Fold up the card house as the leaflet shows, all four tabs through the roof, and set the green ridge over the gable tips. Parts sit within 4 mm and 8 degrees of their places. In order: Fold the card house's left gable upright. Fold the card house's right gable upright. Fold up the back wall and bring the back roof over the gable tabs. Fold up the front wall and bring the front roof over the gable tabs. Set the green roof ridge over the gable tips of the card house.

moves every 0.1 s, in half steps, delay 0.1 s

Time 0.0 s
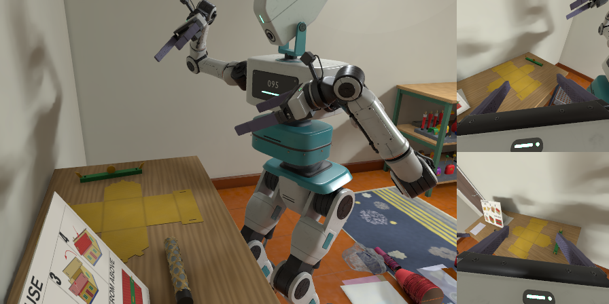C522 R448537572453552428437537568128e466557670 L514567478423544546543482588128e614595452

hold
R500506500e500506500 L500506500
R500520500e500520500 L500520500e500520500
R500534500e500534500 L500534500e500534500
R500538500e501538502 L500538500e499538498
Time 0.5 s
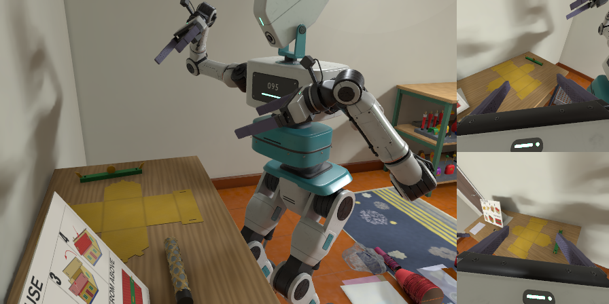C522 R448540572453552428437537568128e466559670 L514570478423545546543482588128e614597452

R500532500e502530503 L500532500e499532498
R500516500e501516502 L500518500e499518498
Re500504500 L500504500
hold
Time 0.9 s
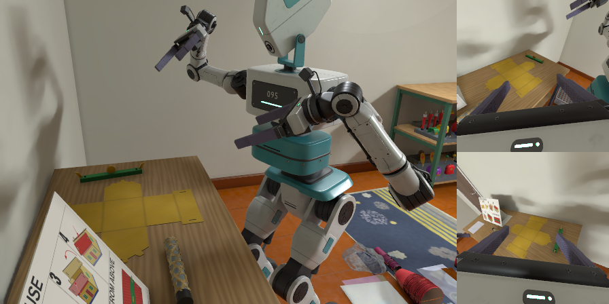C522 R448545572453551428437537568128e467566670 L514576478423544547543482588128e614603452

hold
R500502500
hold
B494500507
B480500521
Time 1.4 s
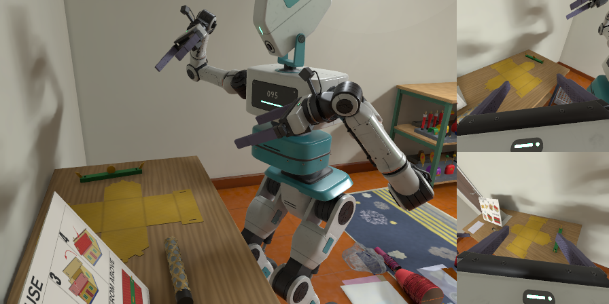C522 R448546572453552428437537568128e466566670 L514576478423545546543482588128e614603452

B464499538
R506498501 L507496503 B454498549
B453498551
L500502500 B460498543
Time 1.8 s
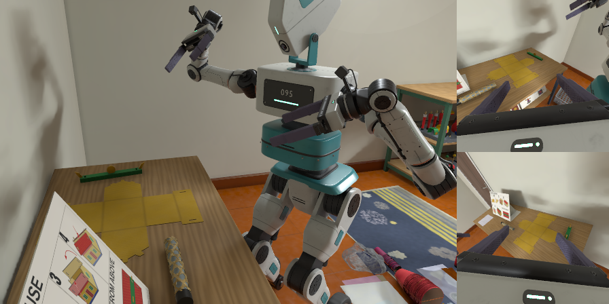C522 R461546568462552423429537560128e467566669 L538576484418544537532482593128e636603466

B473499529
R497500500 B490500513
R497502500 L495502496 B503500510
R496502498 L495502496 B510500520
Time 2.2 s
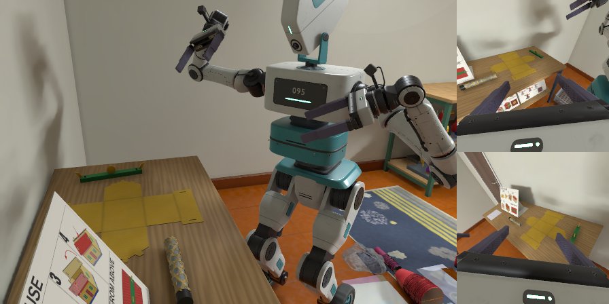C522 R469545567468551420425537554128e468565667 L553576489416544530525482595128e656604482

B513500536
R500500497 L503500500 B515500550
B518501560
R500500497 L502502499 B520502566
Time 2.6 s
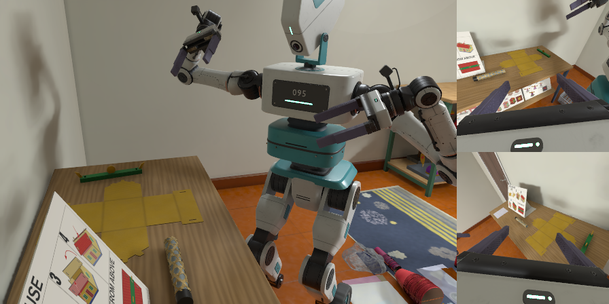C522 R469546548478552417419537544128e457566651 L562576480413544520513482598128e663603486

B522502570
B522501570
B520501567
B518501560
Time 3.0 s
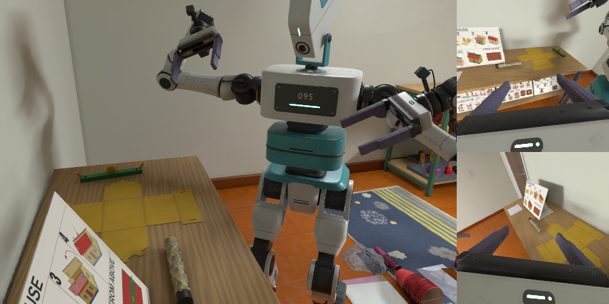C522 R476546516496552415411537526128e443565615 L581576470410544501492482598128e679604497

B516501551
B512501539
R500500503 B508500525
L498498501
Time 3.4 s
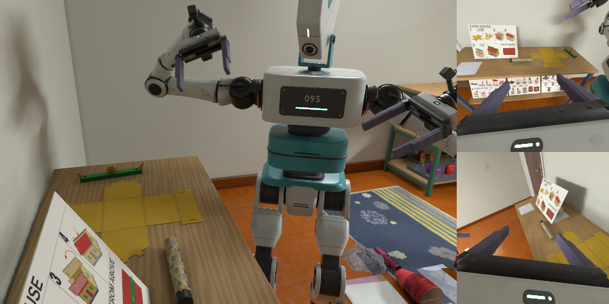C522 R484546496509552415408537513128e437565587 L595576465411544488478482596128e689604508

R497500502 B505500494
R497500502 B512500477
L498502497 B521499461
L496502498 B528499448
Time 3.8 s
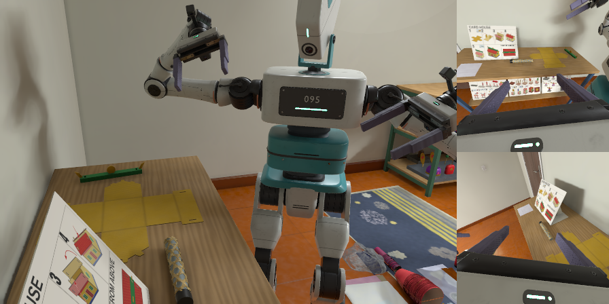C522 R481546496506552415409537516128e437566584 L590576461411544491481482597128e687603503

R498502501 B533498439
R498500501 B536498435
L497500500 B535498436
B532498441
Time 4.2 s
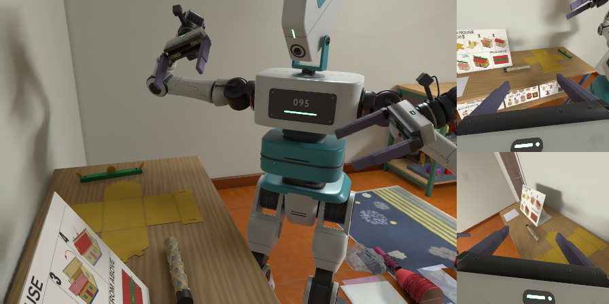C522 R464546501490552415413537533128e437566595 L564576446411545508500482598128e669603470

R501500502 B526499451
B519499465
B510500481
R503500500 L503498500
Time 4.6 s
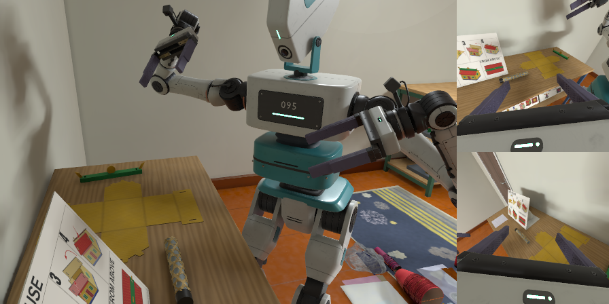C522 R452546506478552417419537545128e439567604 L544576438413545520513482597128e649603445

R504498499 L506498501
hold
hold
R497502500
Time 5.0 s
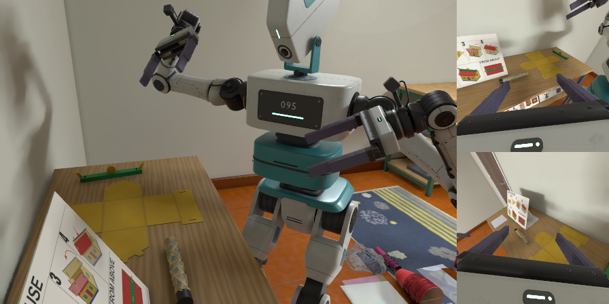C522 R453546507478552417419537545128e440566606 L545576438413544520513482597128e648603444

hold
R500500500
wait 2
R497500500
R492498499499500498500
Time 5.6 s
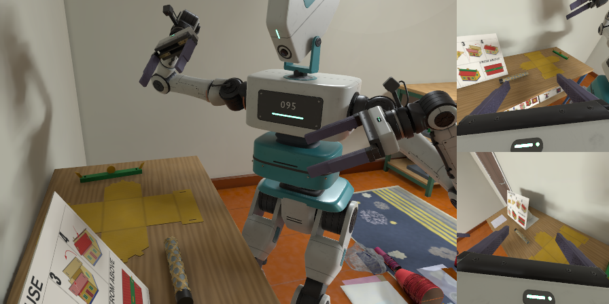C522 R453546507478552417419537545128e440566605 L545576438413544520513482597128e648603444

R481496494498498497500
R466494487497496495500
R452494480495494493500e483528473
R439498472497492492500e480534461
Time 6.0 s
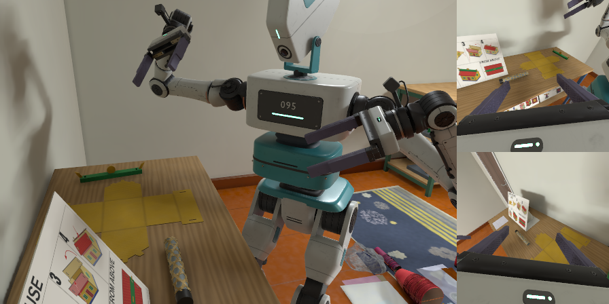C522 R447545505481551416419541542128e438569603 L545576438413544520513482597128e648603444

R429508462499492491500e478540447
R421524450500490490500e479544439
R420542434504488492500e480546426
R425562418508486494500e482544412
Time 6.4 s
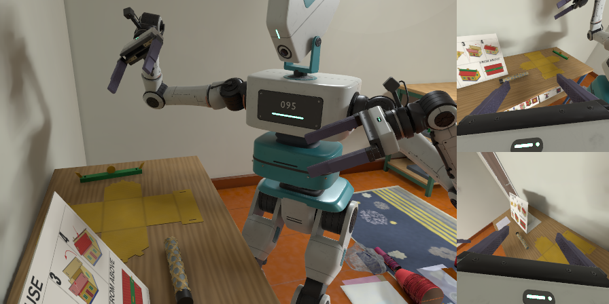C522 R431548495492552415419547535128e434578592 L545576438413544520513482597128e648603444

R438582402512482496500e488540406
R455598390517476500500e494532397
R476612382522472504500e501526387
R501620380527470508500e509516384
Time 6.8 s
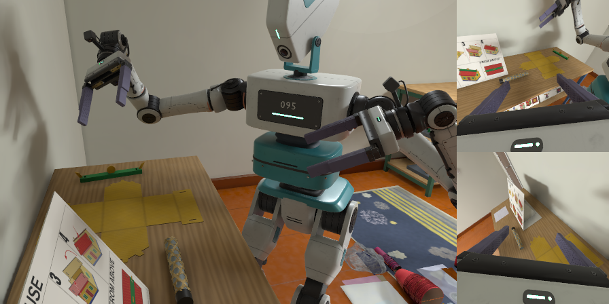C522 R419567473508561421415545526128e431586570 L545576438413545520513482597128e648603444

R522624382530468515500e516504386
R537620393531464520500e523498391
R548612408532462521500e531492395
R549600424533462526500
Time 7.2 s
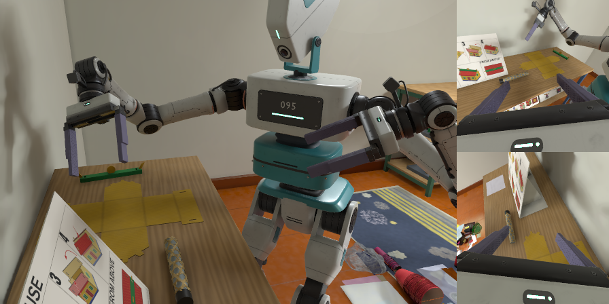C522 R424594448520579442405531510128e434587545 L545576438413545520513482597128e648603444

R548586439530464528500
R541570454527466528500
R533556467526470526500
R526542477522476524500
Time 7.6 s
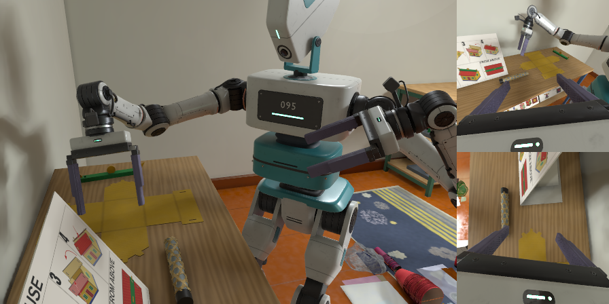C522 R434612436515593468401512488128e442583524 L545576438413545520513482597128e648603444

R517530486517480520500
R510520493513484515500
R507510495509490509500
R503504498
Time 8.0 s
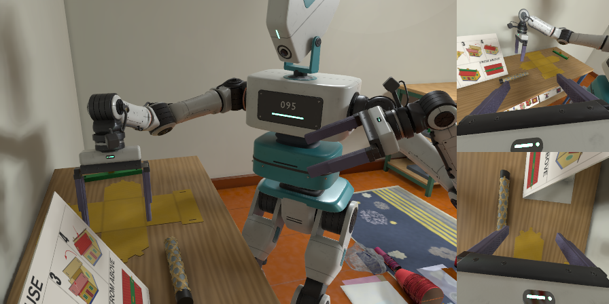C522 R438618433506598481403501474128e449578515 L545576438413545520513482597128e648603444

hold
hold
R500504500500500500489 L485510510499500498490
R500508500501500502479 L467522523498500497482
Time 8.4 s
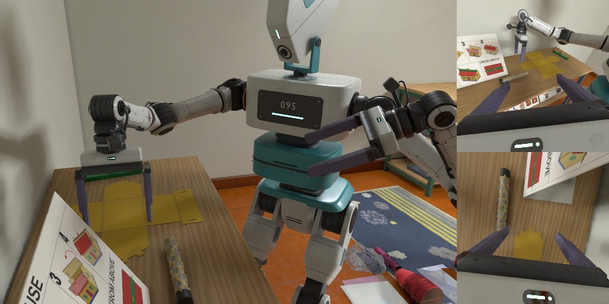C522 R438619433505598482404500474128e450578514 L544577439413545520513482598128e648603444

R500512500 L450532537497498495500
R502514499503500500474 L439540545495498493485
R500516500 L431546551494498492500
R500518500503500500489 L426548555494498492490e439512477
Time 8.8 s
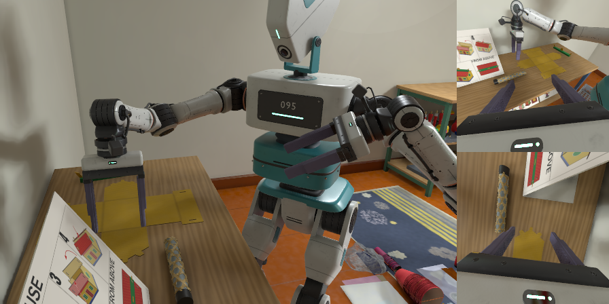C522 R438622433504599484404500474095e450579513 L531586449415550517511485598100e641604440

R500518500503500500500 L425548557494498492500e425516477
R500516500503500500489 L424550556494498492491e417516480
R500516500 L426550555494498492500e411516484
R500518500503500500490 L427550556493498490491e405518491
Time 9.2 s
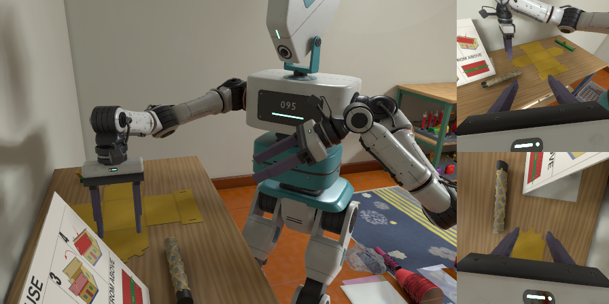C522 R438625433504599486404500474073e451580513 L516595459418556514509488599081e628607437

R498518501 L428548553494498492500
R500516500503500500488 L431546551494498492491
R500516500504500502500 L429548552494498492500
R500516500502500503489 L426548555493498493490
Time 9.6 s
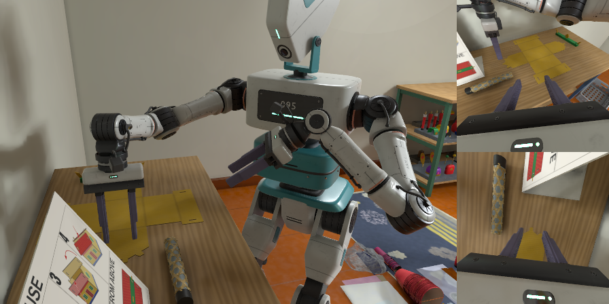C522 R438629433504599488404501474051e452581512 L500606471422562511508492599063e607610436

R500516500501500502500 L426550555494498492500
R500518500503500500489 L426550555494498492491
R502518499 L424550556493498490500
R500516500503500500500 L428552553493498490500
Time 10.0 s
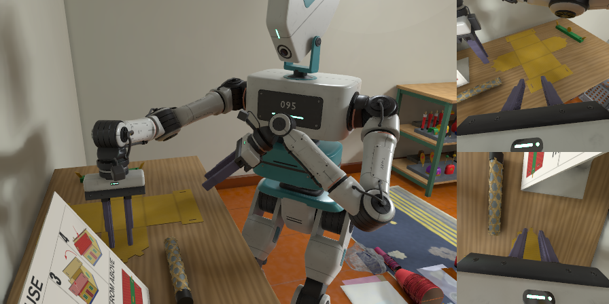C522 R438633433503599490404500474029e453582511 L484617484426567507506497600044e587613441

R498512501 L441556544495498493500
R499508498 L456558531498498497500
R502506499 L477554516499500498500
R500502500 L492546506
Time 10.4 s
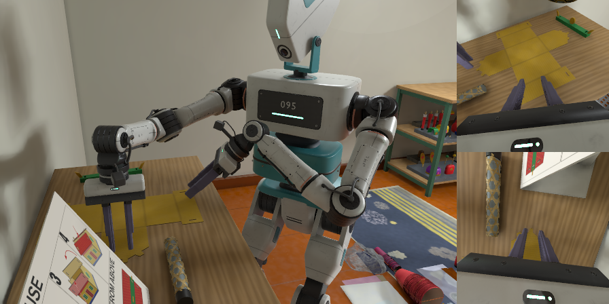C522 R438636433503600491404500474029e454583511 L472630493429571503505500600044e574615450

L500526500
L500508500
L500502500
hold
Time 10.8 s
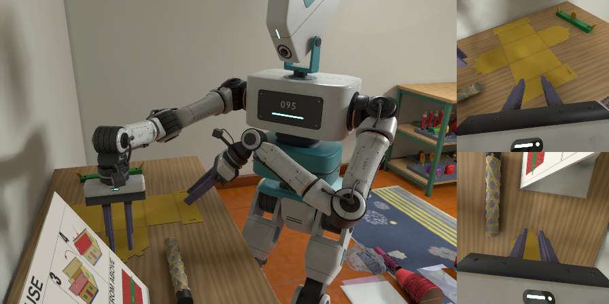C522 R438636433502600491404500474029e454583511 L471633493429571504505500600044e575617451

R500496500 L500496500
R500480500 L500480500
R500462500 L500462500
R502454499 L500454500
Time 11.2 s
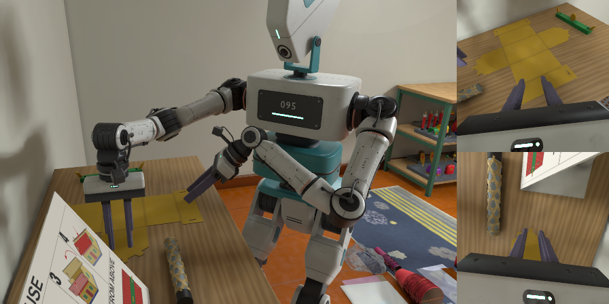C522 R438633433502600491404500474029e454582511 L471631493429571504505500600044e574616450

R502456499 L500456500
R501474502 L500472500
hold
R500500500
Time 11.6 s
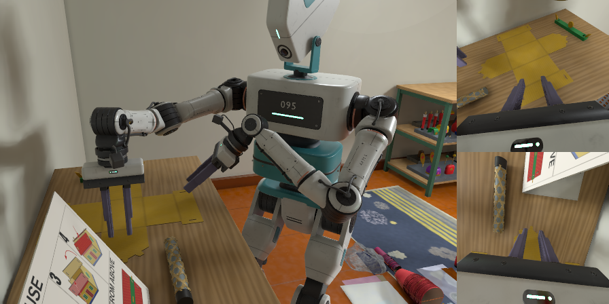C522 R438625433502600491404500474029e454577510 L472623493429571504505500600044e571612449

hold
R500500500
B499500503
B499500505
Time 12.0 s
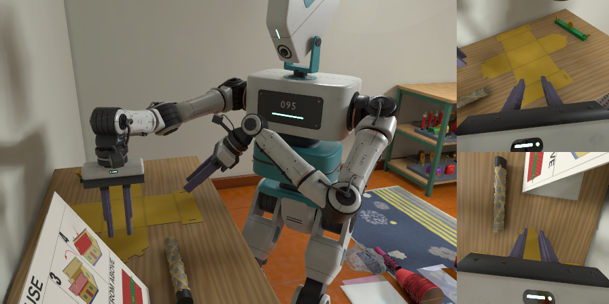C522 R438625433502600491404500474029e454577510 L472623493429571504505500600044e571612450

hold
hold
hold
hold
hold
